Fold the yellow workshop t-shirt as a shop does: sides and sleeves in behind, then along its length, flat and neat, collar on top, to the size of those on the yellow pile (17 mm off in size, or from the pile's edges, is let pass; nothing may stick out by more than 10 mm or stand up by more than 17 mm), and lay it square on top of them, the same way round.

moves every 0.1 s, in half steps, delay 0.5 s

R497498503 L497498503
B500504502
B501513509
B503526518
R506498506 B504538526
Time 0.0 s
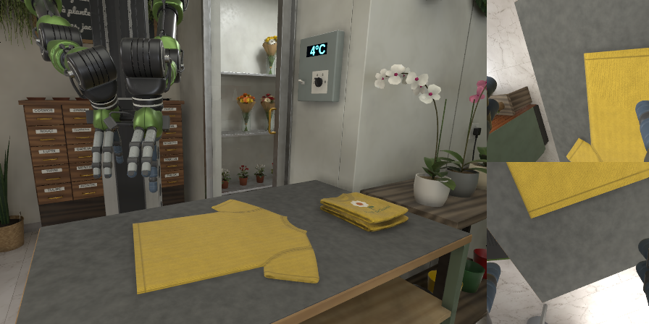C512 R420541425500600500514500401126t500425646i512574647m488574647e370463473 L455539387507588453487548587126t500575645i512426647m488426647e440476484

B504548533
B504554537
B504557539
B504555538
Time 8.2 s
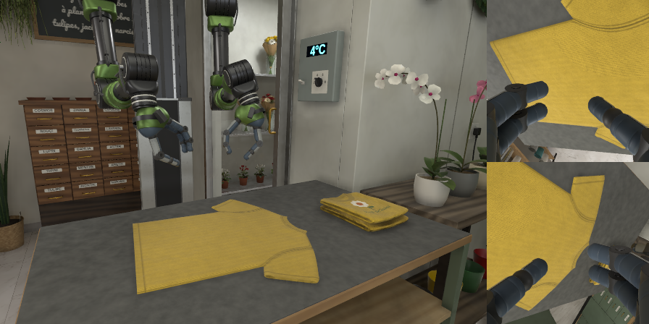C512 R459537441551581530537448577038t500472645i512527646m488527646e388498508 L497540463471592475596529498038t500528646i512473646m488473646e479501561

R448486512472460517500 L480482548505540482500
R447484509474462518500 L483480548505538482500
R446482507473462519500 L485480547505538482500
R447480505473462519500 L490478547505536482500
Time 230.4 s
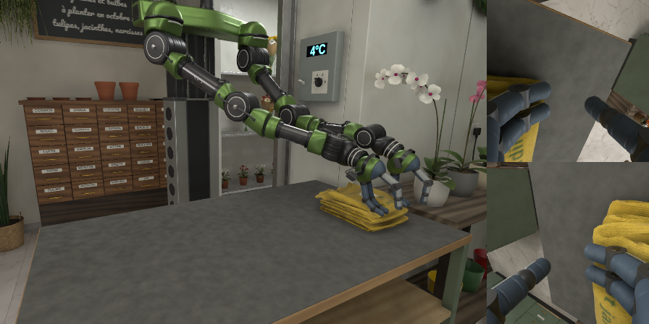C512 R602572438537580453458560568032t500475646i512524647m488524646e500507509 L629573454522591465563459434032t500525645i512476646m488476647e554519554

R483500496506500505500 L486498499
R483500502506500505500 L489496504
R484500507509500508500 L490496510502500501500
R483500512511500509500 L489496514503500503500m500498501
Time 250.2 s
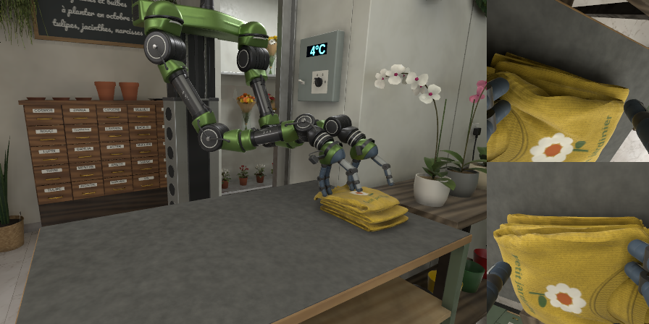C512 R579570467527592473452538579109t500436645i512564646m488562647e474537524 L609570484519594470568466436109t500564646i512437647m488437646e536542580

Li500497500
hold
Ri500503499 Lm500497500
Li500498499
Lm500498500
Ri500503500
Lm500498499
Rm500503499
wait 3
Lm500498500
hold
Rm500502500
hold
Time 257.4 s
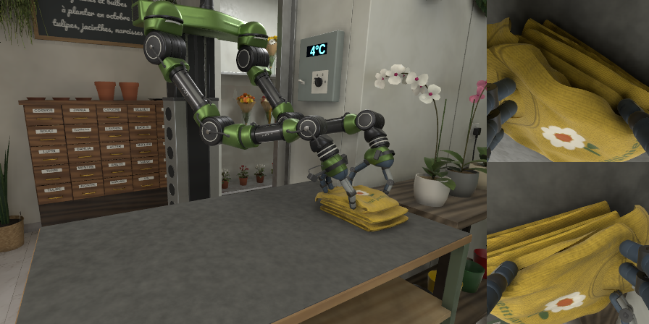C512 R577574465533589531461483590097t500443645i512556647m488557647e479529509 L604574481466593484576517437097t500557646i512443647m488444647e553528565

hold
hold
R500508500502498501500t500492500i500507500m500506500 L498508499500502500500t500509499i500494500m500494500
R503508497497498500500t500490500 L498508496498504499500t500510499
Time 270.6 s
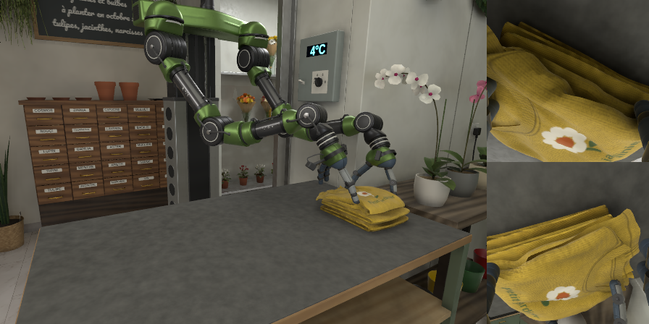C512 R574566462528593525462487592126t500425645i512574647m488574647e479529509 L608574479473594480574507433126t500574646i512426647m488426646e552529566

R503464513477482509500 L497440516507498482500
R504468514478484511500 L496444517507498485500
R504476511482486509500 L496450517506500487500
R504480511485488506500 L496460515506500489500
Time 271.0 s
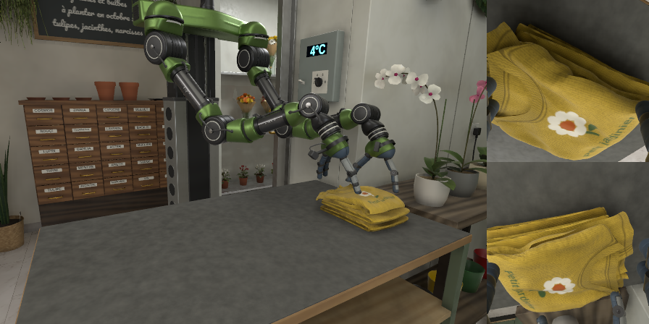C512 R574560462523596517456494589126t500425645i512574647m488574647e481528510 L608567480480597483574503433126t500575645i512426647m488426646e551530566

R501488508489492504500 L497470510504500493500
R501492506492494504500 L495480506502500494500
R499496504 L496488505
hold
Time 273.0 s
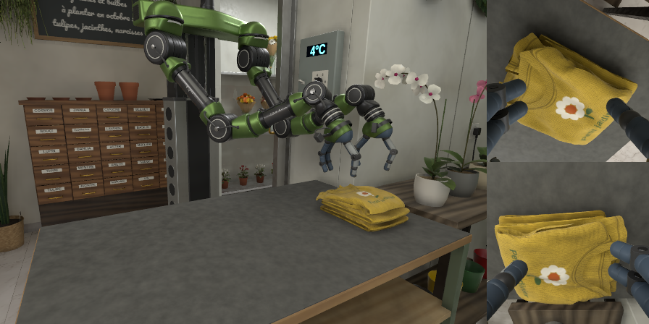C512 R575553464515599505448504585074t500454646i512546647m488544646e484526513 L609553485490599488578501437072t500544646i512454647m488456647e550529565

R497518497519522492500t500502500 L503516503500486516500t500499500i500502500m500502500
R497520497519522492500 L502520501502486517500t500497500i500503500m500503500
R497522497519522492500 L502520501502486517500t500501500i500501500m500501500
R497524497518522494500 L502524501502486517500
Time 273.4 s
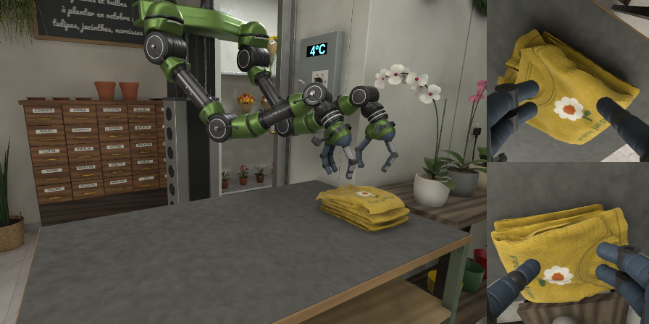C512 R575554463519598511457498590052t500465646i512535647m488534647e484526511 L610554485483598488581507442054t500536646i512465647m488464647e551528564

R497524497518524494500 L502524501500486516500
R497528497518524494500 L502526501500486516500
R497528497516522493500 L500526500500488516500
R498530499516522493500 L500528500500488516500
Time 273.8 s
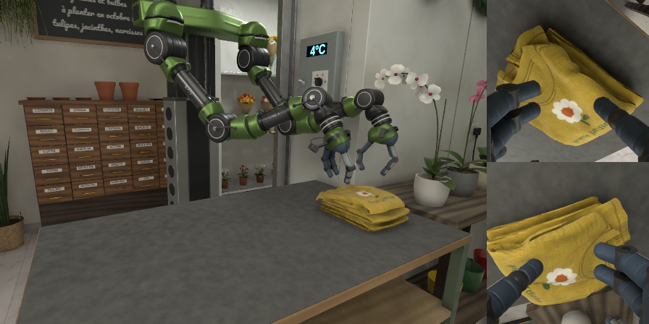C512 R575557463524595518468490594048t500467646i512533647m488532647e483526510 L610557485476596487584514448049t500533645i512466646m488467647e554526564

R497530500516520493500 L499530502500488516500
R499530502516520493500 L499530502501488514500
R499528502515518494500 L499526502500488513500
R497526500512516495500 L497524500501490511500
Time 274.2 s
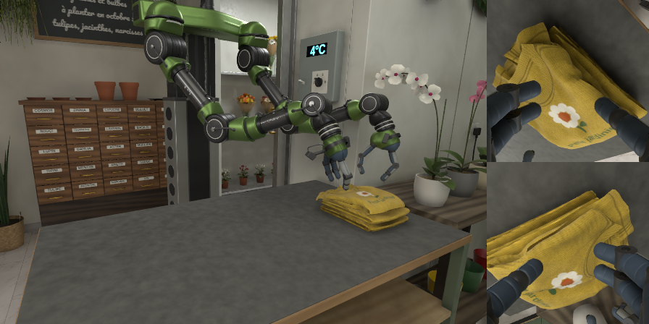C512 R576562463529592524480481596048t500467646i512533647m488532647e482526509 L611561485468594485587522455050t500534645i512467646m488467646e556525563

R497522500511514496500 L497520500501492508500
R497518500509512495500 L497518500501492508500
R499514502508510496500 L497516500
R499512502 L497512500499496504500
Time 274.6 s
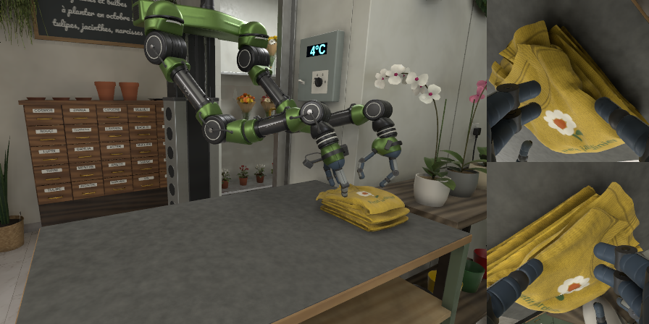C512 R576566463536589529490473596048t500467646i512533647m488532647e481527508 L611566485461591483587530461050t500534645i512467646m488467646e557524563

R499508502504504498500 L497508500499496504500
hold
R497502500503502500500 L499502502
hold
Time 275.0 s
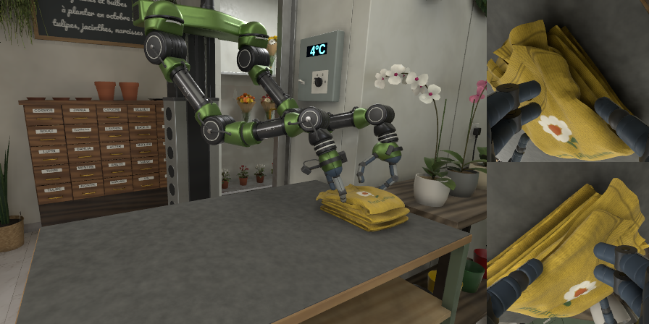C512 R576570463540586531496468595048t500467646i512533647m488532647e480528508 L611570484457588481587535465050t500534645i512467646m488467646e559523563

hold
hold
R502498504500496500500 L494498501502506501500
R503498505500492500500 L491498498502510504500
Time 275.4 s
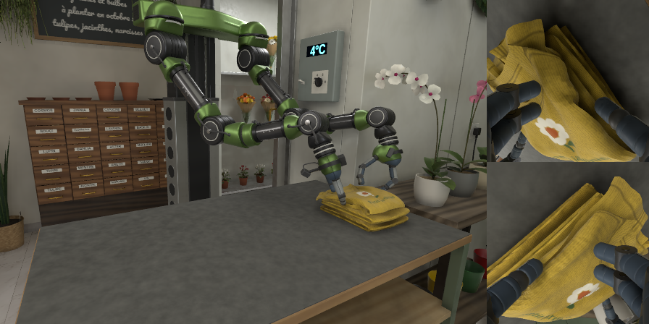C512 R576572463542585532498465594048t500467646i512533647m488532647e479528508 L610571484456587480587536467050t500534645i512467646m488467646e559523563

R506498508501488498500 L490498497503514505500
R505498507501486498500 L490498497503516505500
R506498505501486498500 L490498497503516505500
R505498504500488500500 L488498495503516505500
R505498507500488500500 L488498495503516505500
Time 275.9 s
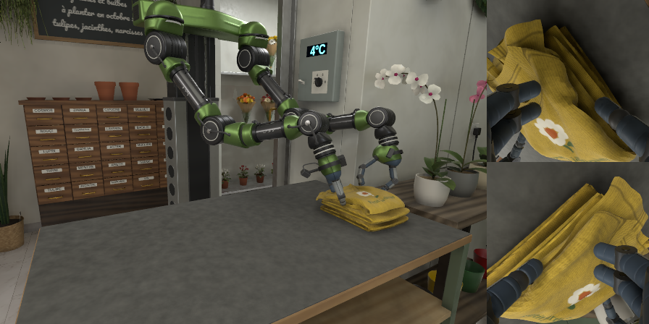C512 R576572463541585533498465594048t500467646i512533647m488532647e480528507 L610572484455587480587537466050t500534645i512467646m488467646e559522563

R505498507500488500500 L488496495502516504500
R505498507500488500500 L490498497500516503500
R505498507500488500500 L490498497499514502500
R503500505500488500500 L490500497500512500500
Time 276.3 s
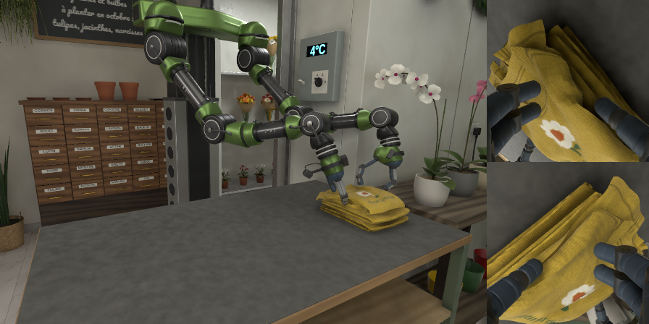C512 R577572464540585536492464593048t500467646i512533647m488532647e481527507 L609572484451586486583540460050t500534645i512467646m488467646e561520561

R503500505498488499500 L488502498500512500500
R502504504 L491502498500508497500
R500506503 L494504501498504496500
R499508502 L496506502497502495500
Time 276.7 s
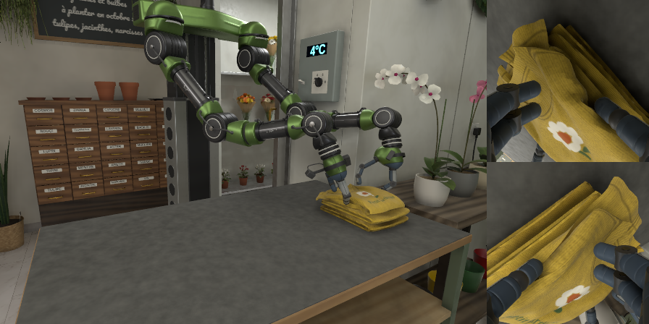C512 R578572465537585538486464592048t500467646i512533647m488532647e482525506 L608572483448585491578543454050t500534645i512467646m488467646e562516559

R499508502 L495508503
R499508502 L496510502497500495500
R499510502497498500500t500499500 L496510502497500495500
R497510503493498499500 L495512503492500491500
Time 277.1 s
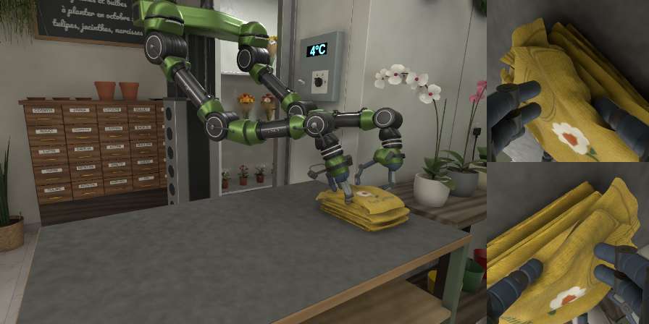C512 R579572465535585540480465591048t500467646i512533647m488532647e483524505 L607572482448585494575543449050t500534645i512467646m488467646e563515558

R498512506488498498500 L493514505490500487500t500501501
R498514506487500497500 L491516505488500483500t500502501
R496514507484500497500t500497500 L491516505487500481500
R498514506486500499500 L491516505488502483500t500504501
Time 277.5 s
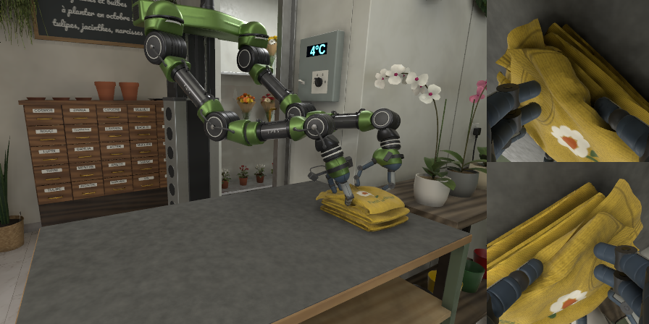C512 R579573465535585540479465591047t500468646i512533647m488532647e483524505 L606573482450586493575540448050t500534645i512467646m488467646e561517559

R498514506487500497500t500496501 L492516506490502487500
R496514505488500498500 L493516505492500488500t500505501
R496514505488500498500 L493516505492500491500
Rt500495501 Lt500506501
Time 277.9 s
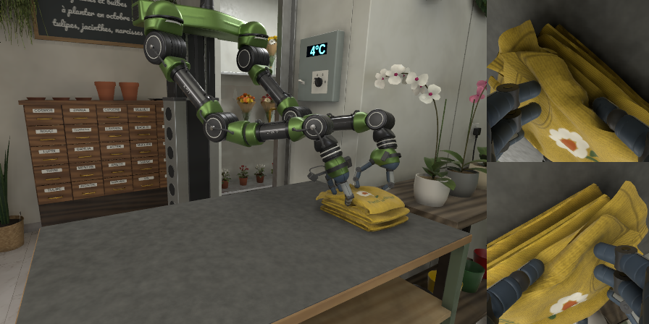C512 R579574465535586536478470593046t500469645i512533647m488532647e482526507 L606574482456589489578531446048t500532645i512467646m488467646e558522562

hold
Lt500506502i500500501
Rt500495502 Lt500506502
Lt500507502
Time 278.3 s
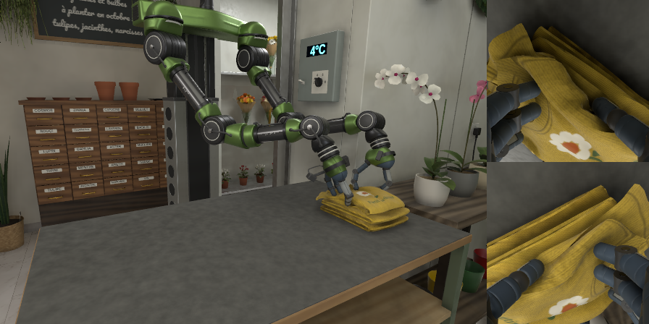C512 R579575466537588529478479595046t500469645i512532647m488532647e480528510 L606575483465592483580520444048t500532645i512467646m488467646e553528566

hold
Rt500495501 Lt500507501i500499500
R499510502500498500500t500489501i500505500m500505500 L496512502503502500500t500512500i500494500m500495500
R495512506497492500500t500485500i500509499m500507500 L493512505501504498500t500516500i500490500m500493500
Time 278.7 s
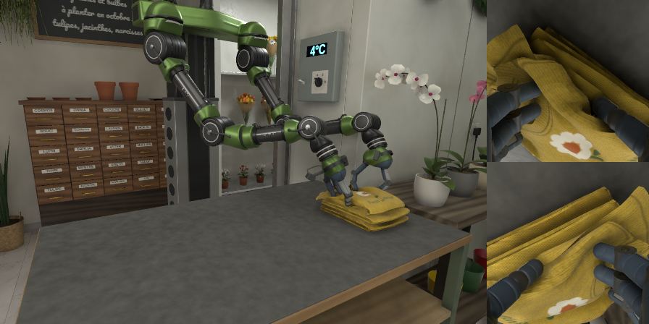C512 R579575466538589525478483596047t500468645i512532647m488532647e479530511 L606575483468593480581515443048t500532645i512467647m488467646e552530568

R492512509493486499500t500484500i500510499m500507500 L492512506498506496500t500517500i500489500
R491512508493484499500t500485500i500508500 L491512508498506496500t500516500i500491500
R492510506494488501500t500487500i500502500 L492512506498506496500t500514500i500494500
R493510505497492500500 Lt500512500
R496510502499494502500t500492500 L497512503500504500500i500497500
Rt500502500i500498500m500497500 Lt500498500i500502500m500503500
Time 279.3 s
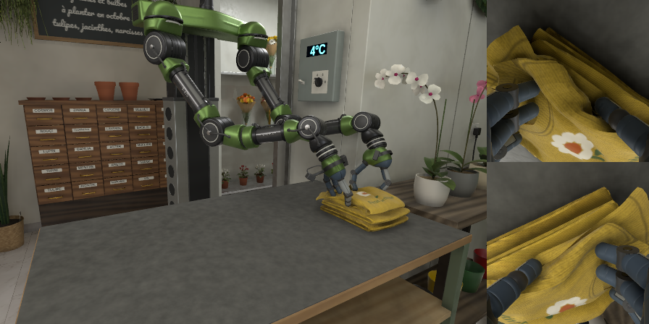C512 R579575466538589525477484596053t500465646i512536647m488536647e479530511 L605575483469593480580515443055t500536645i512464647m488464646e551531568

Rt500508499i500495500m500495499 Lt500492500i500505500m500505500
Rt500510499i500494500m500494499 Lt500490500i500507500m500506500
R497508503t500509500m500495500 L496510502t500491500m500505500
Rt500506500
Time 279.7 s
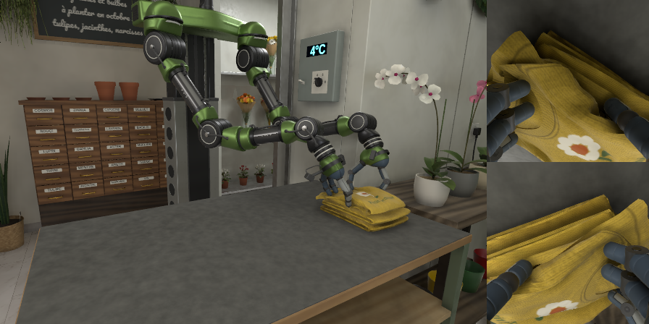C512 R578575468537590523470488595067t500456645i512541646m488539647e477532513 L604575484471593479579511440068t500544645i512457647m488461646e549533570

Li500505500
Ri500496500 Lt500496500
Rt500501500 Lt500497500
Rt500501501 Lt500498500i500503500
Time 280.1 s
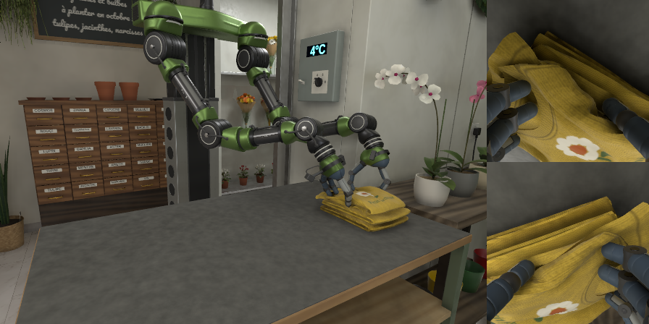C512 R578576467537590523469489594059t500461644i512539646m488535646e477532513 L605576484471593479579510439063t500541645i512458647m488465646e549533570

hold
hold
Lm500499500
Rt500501500i500498500 L495510503t500499500i500502500
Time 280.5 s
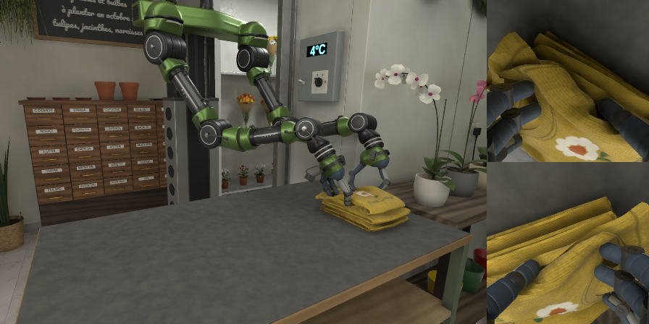C512 R578576467537590523469488594053t500465645i512537646m488532646e477532513 L605576484471593479578511439057t500538645i512461647m488467646e549533570

R495508506500496500500t500496500i500502500m500505500 L492510506502502501500t500502500i500499500m500495500
R492508509498494499500t500491500i500507500m500510500 L491510508500504500500t500506500i500496500m500490500
R491508511497492500500t500489500i500509500m500513500 L491510508500506500500t500508501i500494500m500488500
R491508511497494500500t500489500i500509500 L492510509500506500500t500508501i500492500
Rt500490500i500509500 Lt500507501i500492500
Rt500491500i500508500 Lt500507500i500492500
R496508502500498500500t500492501i500507501 Lt500507500
Rt500493501 L496510502t500507500i500494500
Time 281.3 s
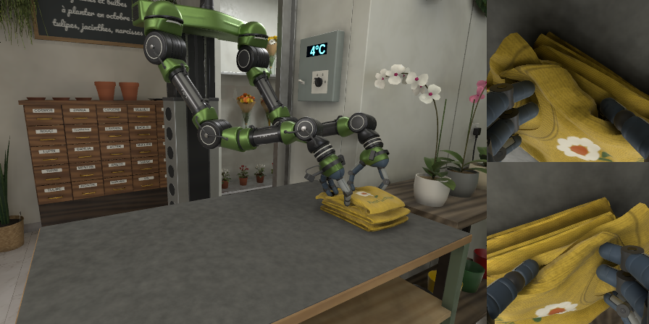C512 R578576468537590523467489594057t500463645i512538646m488536646e476532513 L604576485471593479578510438061t500540645i512461646m488463647e549533571

Lt500507500i500495501
Rt500494500 L496510502502500501500t500507500
Lt500507500
hold
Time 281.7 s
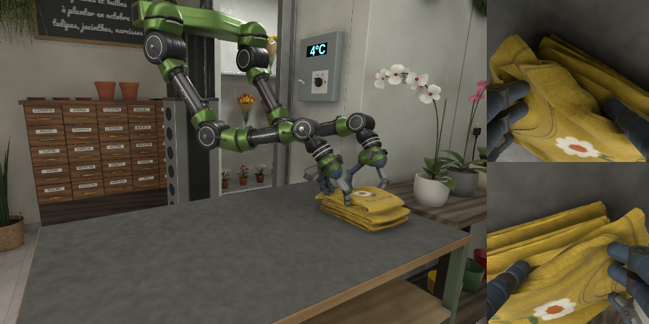C512 R577576469537590523465491593074t500454645i512545646m488546646e475533514 L604576486472594479577509436072t500544645i512456646m488455646e548534572

Ri500502500 Li500497500
Lt500507500
Rt500491499i500506500m500504500 Lt500509500i500495500m500498500
R497508503t500490499i500507500 L499510502502502501500
R496508505499498502500i500507500 L497510503t500509500
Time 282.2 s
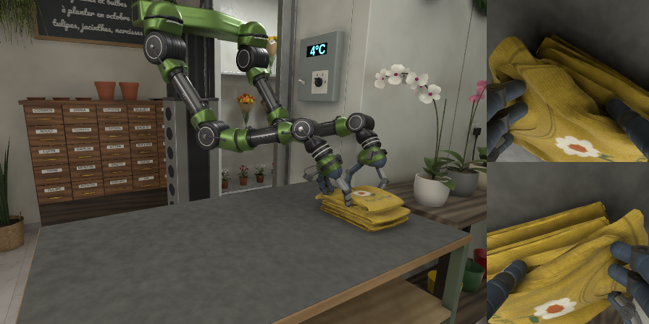C512 R577576469537590523464491593077t500452646i512547647m488546646e475534514 L603576486472594479577509436075t500547645i512453647m488454646e548534572

Rm500502500 Lt500509500i500495500
R496508505 L497510503502502501500
R496508502
R496508502500500500500t500499500m500498500 L497512503502502501500
R497508500t500506500i500496500m500495500
Rt500511500i500493500m500493500 Li500498500
Rm500494500
